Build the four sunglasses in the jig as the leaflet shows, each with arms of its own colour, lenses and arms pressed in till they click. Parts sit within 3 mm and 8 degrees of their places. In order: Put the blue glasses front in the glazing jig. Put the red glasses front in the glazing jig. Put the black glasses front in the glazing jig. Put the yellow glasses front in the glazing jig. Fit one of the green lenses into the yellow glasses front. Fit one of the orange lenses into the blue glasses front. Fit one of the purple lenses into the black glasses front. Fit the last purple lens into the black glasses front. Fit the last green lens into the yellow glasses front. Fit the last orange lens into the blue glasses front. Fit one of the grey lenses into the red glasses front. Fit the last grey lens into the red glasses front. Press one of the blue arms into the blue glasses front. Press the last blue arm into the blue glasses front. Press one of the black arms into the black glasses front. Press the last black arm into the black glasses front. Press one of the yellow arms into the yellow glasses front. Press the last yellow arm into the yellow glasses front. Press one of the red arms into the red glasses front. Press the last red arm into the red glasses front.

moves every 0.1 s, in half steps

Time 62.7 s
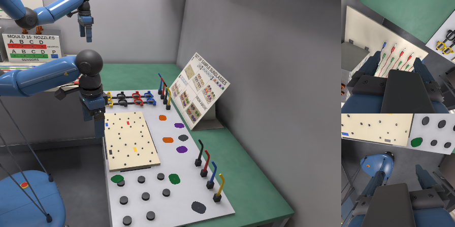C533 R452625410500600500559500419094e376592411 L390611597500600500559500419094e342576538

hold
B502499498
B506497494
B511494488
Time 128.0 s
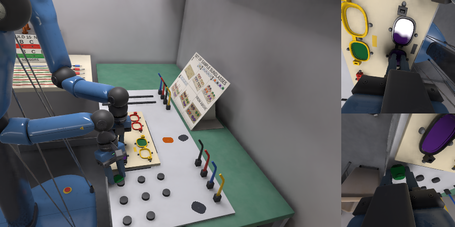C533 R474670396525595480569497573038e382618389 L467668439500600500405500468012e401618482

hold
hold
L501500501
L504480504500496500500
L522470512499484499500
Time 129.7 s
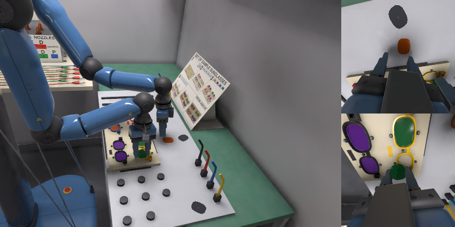C533 R494664426502600496593500536038e420622400 L515663465512599500499500400054e431604485

R521502535510514505500 L530498518502476496500
R509500516 L515500508500488497500
R503500503501502499500
hold
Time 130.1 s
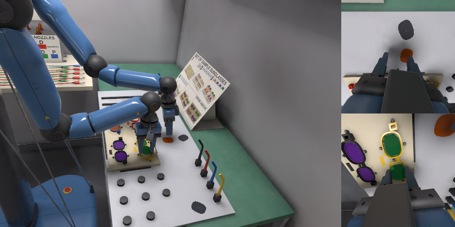C533 R497665431500600500595500530038e424622401 L520663467514599501511500401054e434602485

hold
hold
hold
hold
L500498500
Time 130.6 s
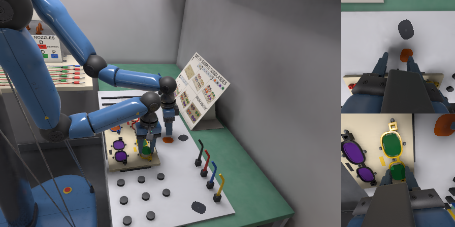C533 R497665431500600500595500530038e424622401 L520663467514599501511500401054e434602485

R494498500
hold
hold
hold
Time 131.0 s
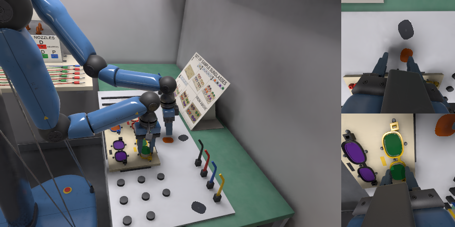C533 R496664431500600500595500530038e424622401 L520663467514599501511500401054e434602485

R499510501500504500500
R496518501503508500510
R496514501503506500509
R499504499500502500500
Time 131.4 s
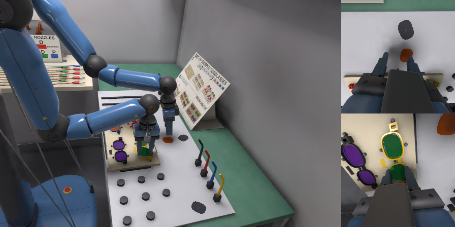C533 R496667431500600501596500527044e423622401 L520663467514599501511500401054e434602485

hold
hold
R501498501
R501494501500500500466
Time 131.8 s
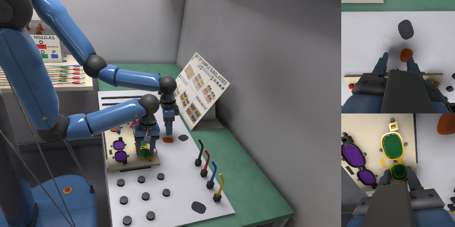C533 R496667431500600500596500527047e423622401 L520663467514599501511500401054e434602485

hold
hold
hold
hold
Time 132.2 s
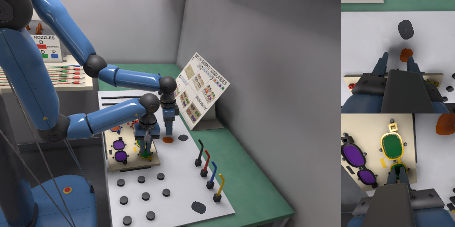C533 R496666431500600500596500527013e423622401 L520663467514599501511500401054e434602485

R500506500
R500514500
R499516499
R499518499
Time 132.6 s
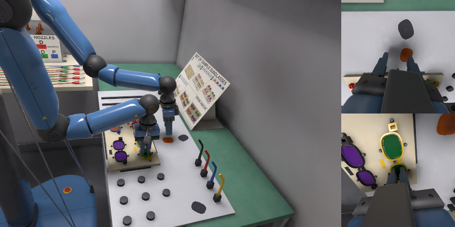C533 R496667431500600500596500527013e423622401 L519663467514599501511500401054e434602485

R499522499
R499524499
hold
hold
R499502499 L509502483
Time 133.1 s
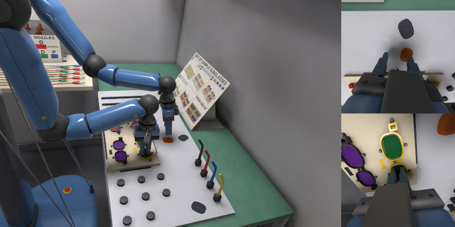C533 R496667431500600500596499527013e423622401 L519663467514599501511500401054e434602485

R502482496499498501500 L514502468
R516472482499492499500 L514500465
R532474464499484499540 L507498472
R549486444496476498540 L501496486
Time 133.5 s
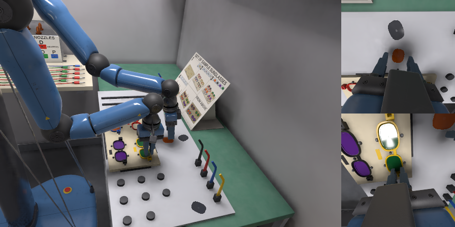C533 R501663425501600499594500535013e425621401 L522663460514599501511500401054e437599482

R563494430496470498540 L499498496
R572500425494468497540 L501500499
R575500422494466497540
R574500421494466497534
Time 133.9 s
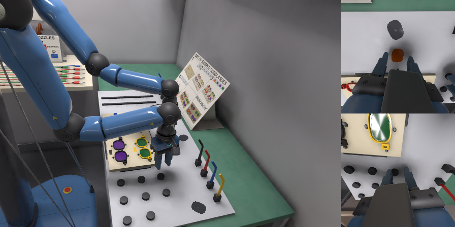C533 R517663408503600496582500557041e435619400 L522663460514599501511500401054e437598481

R574500421495466494500
R572500422495466494500
R574498424496466496500
R574498424496464496500
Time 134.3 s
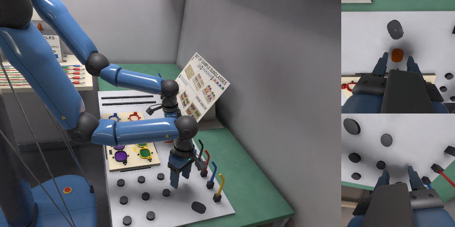C533 R533663391507600495564500577054e448615396 L522663460514599501511500401054e437598481

R572500425495466494500
R569500430496468493500
R562498437497472494500
R546498452499478496500
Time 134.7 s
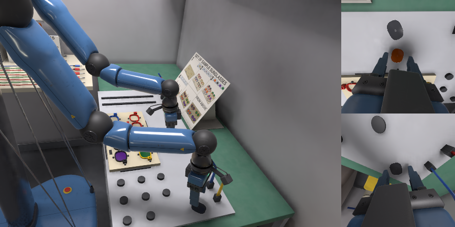C533 R545663378511599494547500588054e460608390 L522663460514599501511500401054e437598481

R529498470497486497500
R515498486
hold
hold
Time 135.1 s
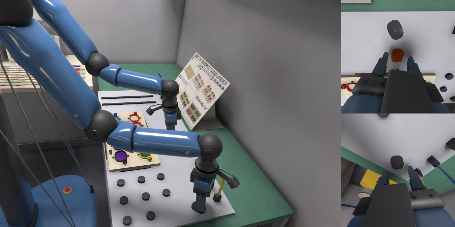C533 R550663373512599494541500591054e463605388 L522663460514599501511500401054e437598481

R499500501
hold
hold
L496510501500500508500
L493522501498500518500
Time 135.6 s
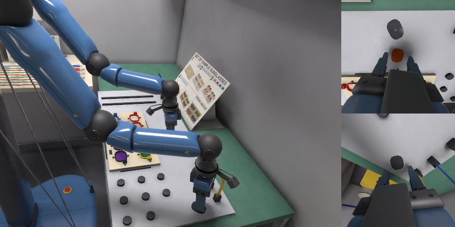C533 R550663374512599494542500591054e463605388 L522663460513599501511500401054e438597481

L492530500498500518500
L493532498498500515500
L496528501
L499520501500500503500
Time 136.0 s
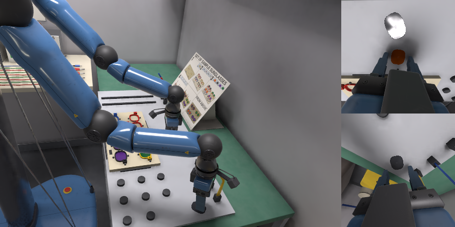C533 R550663374512599494542500591054e463605388 L520671460500600500511500401054e446588480

L497512500
hold
hold
L500502500500500500460
L500502500500500500460
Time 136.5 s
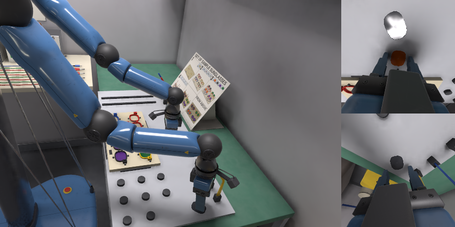C533 R549663374512599494542500591054e463605388 L520672460500600500511500401054e448587480

L500502500500500500460
hold
hold
L499502501500500500460
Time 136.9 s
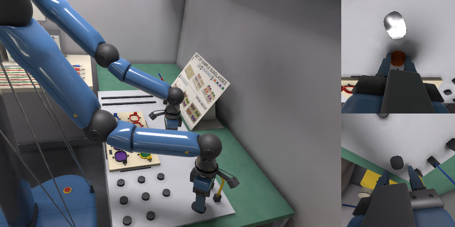C533 R549663374512599494542500591054e463605388 L520672460500600500511500401038e448587479

L499502501
hold
hold
L499478501
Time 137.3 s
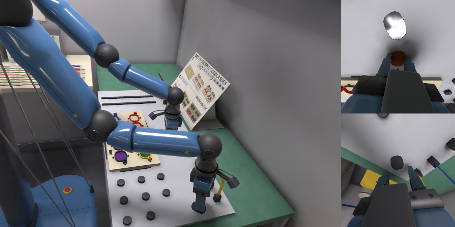C533 R549663374512599494542500591054e463605388 L520672460500600500511500401037e447587480

L494456503500502500500
L473458509500516500500
L447472519500530500500
L421486530500546500500
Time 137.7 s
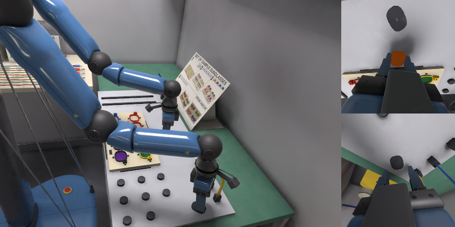C533 R550663374512599494542500591054e463605388 L516665461500600500503500400037e437599483

L402496536501556501500
L394502538501562501500
L392502537500564503500
L392500537500562503500
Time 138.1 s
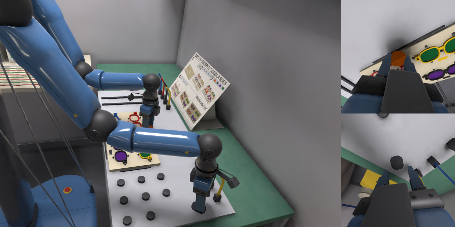C533 R550663374512599494542500591054e463605388 L493664470500600500456500410037e415614489

L394500538501562501500
L394502538500564500500
L395502537500562500500
L400500536501558501500
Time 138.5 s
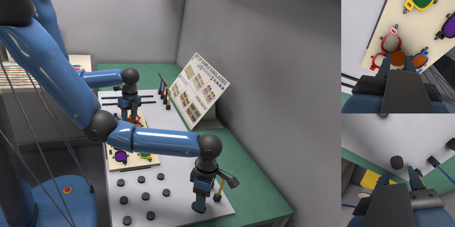C533 R550663374512599494542500591054e463605388 L470664478501600499420500440037e393622495

L408500533501554501500
L431502526501542501500
L454502518501528501500
L477500508501514501500
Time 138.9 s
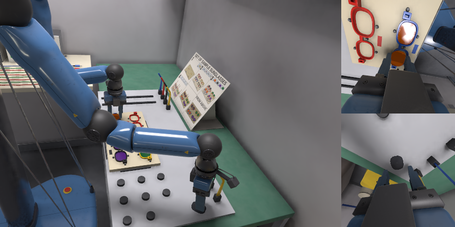C533 R549663374513599494542500591054e463605388 L455664484500600500406500466037e377623498

L493500501
hold
hold
hold
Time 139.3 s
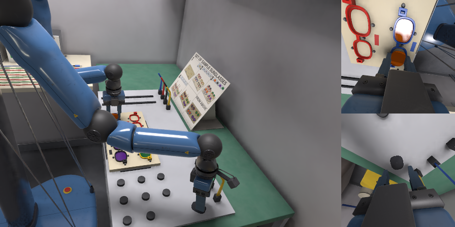C533 R550663374512599494542500591054e463605388 L453664484500600501405500470037e377623498

R497520500
R497540500 L500500500499502499500
R497542500 L500510500497504500500
R500530500 L500518500499504501500
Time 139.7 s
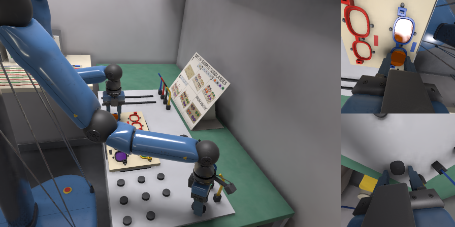C533 R549670374512599494542500591054e463606388 L453665484500600500404500471037e376623498

R500516500 L499514501500502500500
R500504500
hold
R499504499500502500460 L500500500500500500510
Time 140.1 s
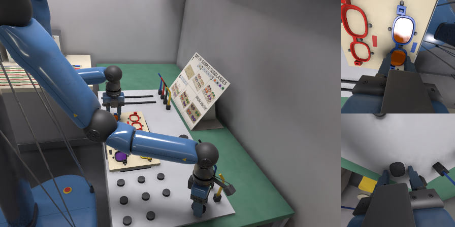C533 R549672374513599494542500591054e463605388 L453667485500600499404500472037e376623499

R499504499500500500460 L501500499500500500509
R499504501500500500460
hold
R500504500500500500460
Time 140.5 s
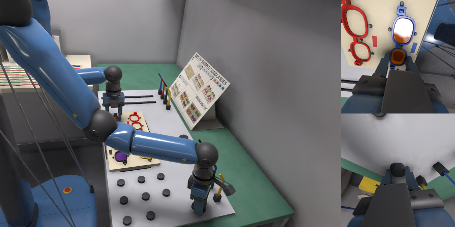C533 R549672374513599494542500591038e463606388 L453667484500600499404500472046e376623499

hold
hold
L500496500
L500492500501500501466
hold
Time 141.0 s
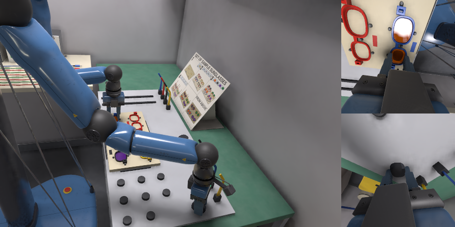C533 R549672374513599494542500591037e463606388 L453666484500600500404500472032e376623498

hold
hold
hold
L503506500
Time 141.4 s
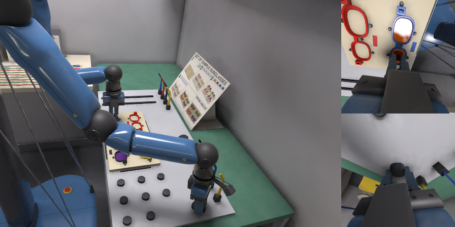C533 R549672374513599494542500591037e463605388 L453666484500600500404500472012e376623498

L503514500
L500516500
L500514500
L499520501
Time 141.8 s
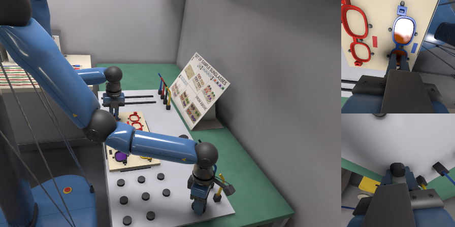C533 R549672374513599494542500591037e463605388 L453667484500600500404500472012e376623498

R500504500 L499522501
hold
L500520500
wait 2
R501480501 L500498500
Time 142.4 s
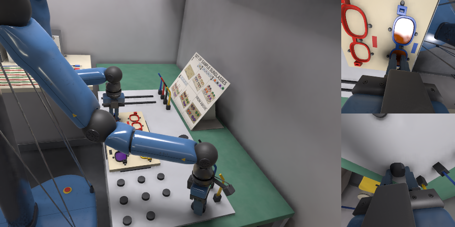C533 R549672374513599494542500591037e463606388 L453668485500600500404500472012e376623498

R500458506 L501478504500498500500
R485454525500506500500 L513466523499488499500
R466466548500512500500 L524468546496474498517
R451480570500516500500 L534476569494460497500
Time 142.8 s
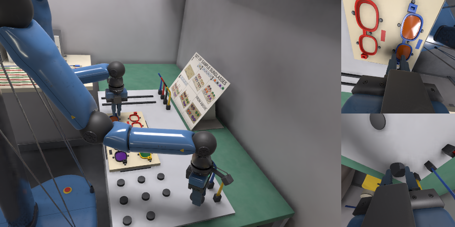C533 R546663379513599493546500589037e458609391 L456662489500600499407500463012e379623498

R442490587501520501500 L542484586494450497500
R438496595501520501500 L549488594494448497500
R438498595500520503500 L552488594496446496500
R439498593500522503500 L553486595497446494500
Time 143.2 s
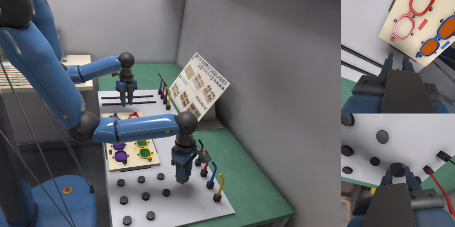C533 R532662399512599492559500581037e447615398 L466659509504600495428499430029e388622500

R439496593500522500500 L550486595497446494500
R436496592500522500500 L550486595497446494500
R436496592501522501500 L552484597497446494500
R437496594501520501500 L552484597499446493500
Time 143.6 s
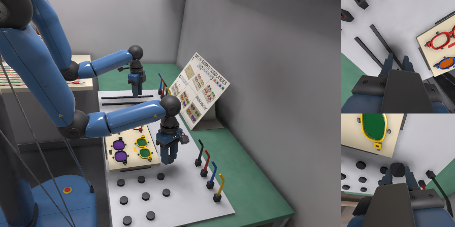C533 R519661419510599490571500570037e437618403 L478656530511599495462499407029e400620507

R440498594501520501500 L552486597500446492500
R440500594500522500500 L552486597502446493500
R439500593500522500500 L550486595502446493500
R437504594501520501500 L546486591502450493500
